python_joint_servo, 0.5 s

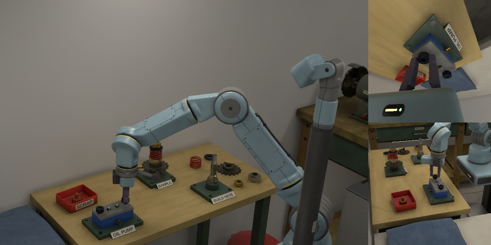R joints -29 38 20 87 -33 67 -27, 480 379 88, 1 1 -100, -88 48 0, 23. Torso joints 449. Base. Camera -824 1228 1029, 71 -58 -40, -61 -79 6
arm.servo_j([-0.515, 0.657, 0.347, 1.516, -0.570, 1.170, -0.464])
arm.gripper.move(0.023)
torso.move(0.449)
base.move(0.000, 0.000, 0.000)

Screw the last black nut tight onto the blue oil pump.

arm.servo_j([-0.685, 0.665, 0.068, 1.464, -0.367, 1.172, 0.514])
arm.gripper.move(0.000)
